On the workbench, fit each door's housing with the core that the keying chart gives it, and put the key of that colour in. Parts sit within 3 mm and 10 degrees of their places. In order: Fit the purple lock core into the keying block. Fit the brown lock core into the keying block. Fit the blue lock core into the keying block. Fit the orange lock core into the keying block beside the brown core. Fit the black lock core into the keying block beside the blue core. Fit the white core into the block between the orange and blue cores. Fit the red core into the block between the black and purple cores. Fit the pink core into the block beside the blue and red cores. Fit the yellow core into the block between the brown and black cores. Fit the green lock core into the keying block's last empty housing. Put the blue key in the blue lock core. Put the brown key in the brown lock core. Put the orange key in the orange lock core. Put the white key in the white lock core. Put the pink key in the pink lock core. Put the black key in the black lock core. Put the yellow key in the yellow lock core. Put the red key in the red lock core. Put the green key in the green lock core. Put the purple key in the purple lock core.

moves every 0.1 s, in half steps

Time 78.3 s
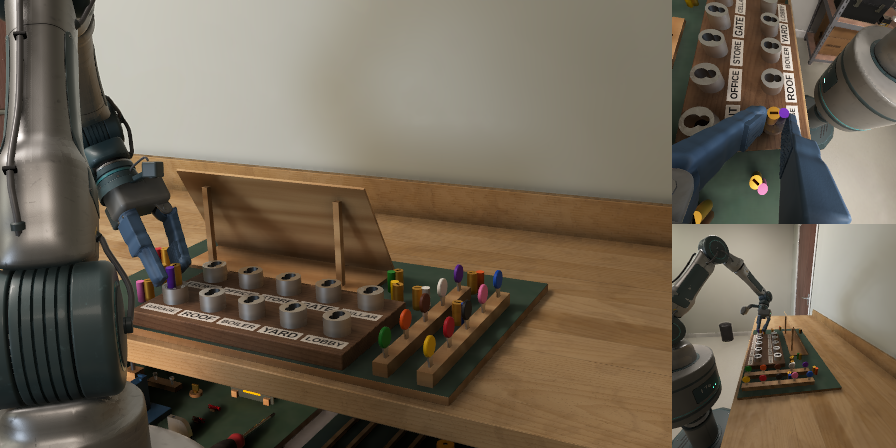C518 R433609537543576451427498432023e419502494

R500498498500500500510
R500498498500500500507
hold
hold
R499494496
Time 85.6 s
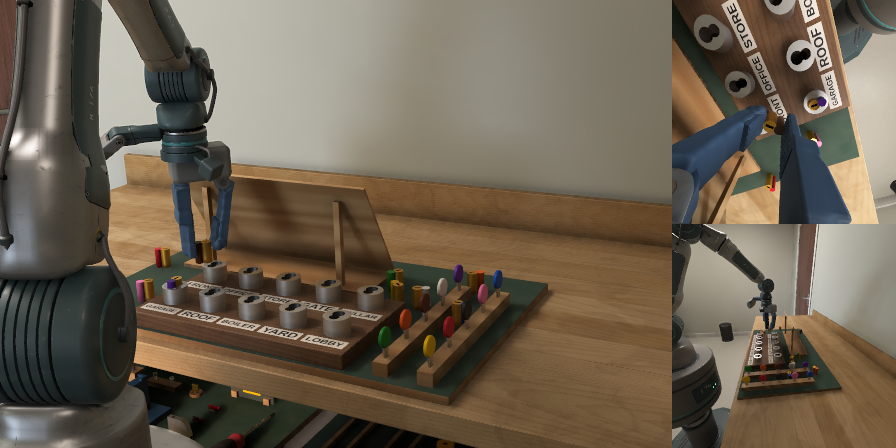C518 R444604547499600501408500462024e435486468

R585492419498460498500
R585494419498460498500
R585498419498460498500
R585498417498460498500
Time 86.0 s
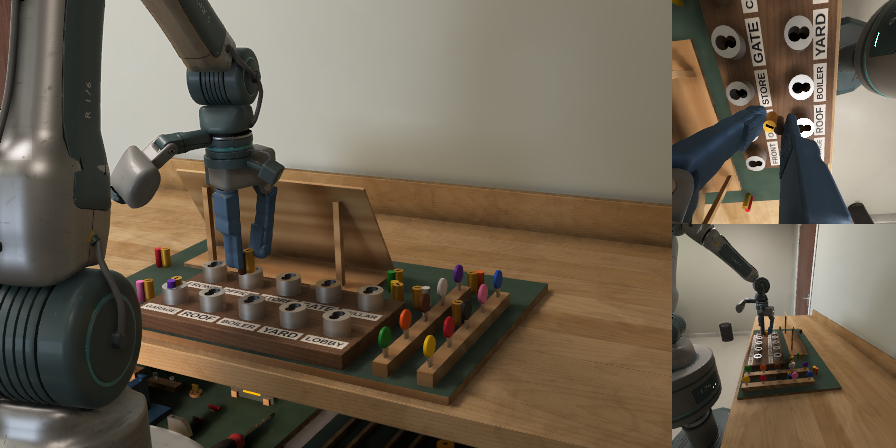C518 R462603530499600501423500436024e439483457

R585500419498460498500
R585500419498460498500
R585502419499460496500
R580504422499462496500
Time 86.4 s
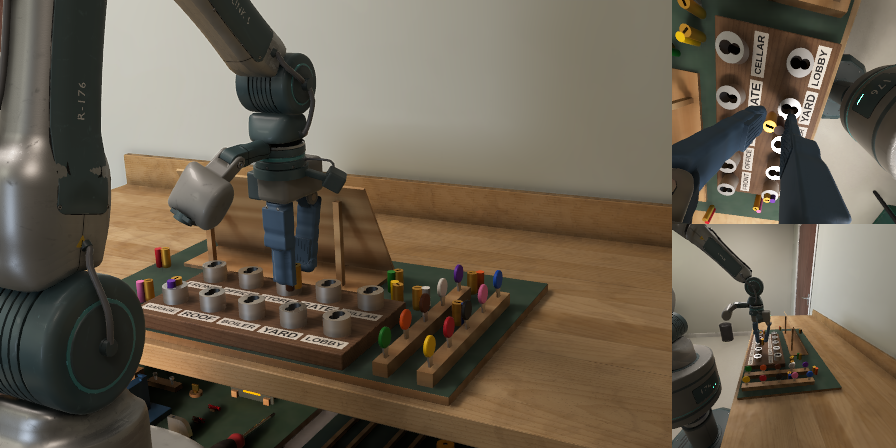C518 R480604514499600501445500416024e442481449

R573506429498466498500
R555508449498476498500
R534510467498486498500
R513506486
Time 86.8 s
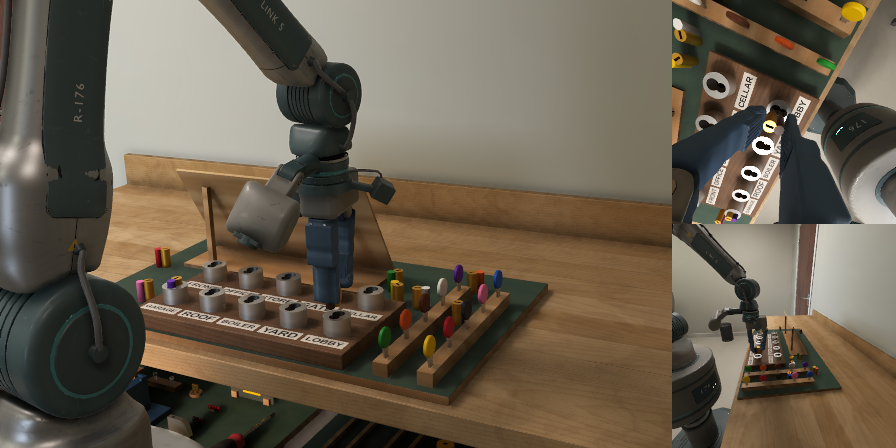C518 R491606503500600501462501408024e444481446

R503502496498498498500
R500498500
hold
hold
